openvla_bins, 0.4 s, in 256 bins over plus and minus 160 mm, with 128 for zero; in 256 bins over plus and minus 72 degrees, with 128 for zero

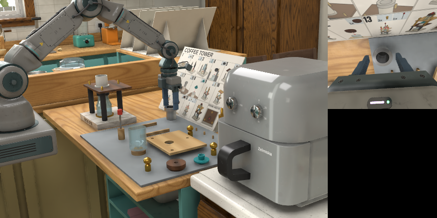R 28 -17 1749, 6 96 28, 48 22 -85, 69. Base. Camera 1422, -5 -96 -27

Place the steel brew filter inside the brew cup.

128 131 129 128 128 128 161 128 128 128
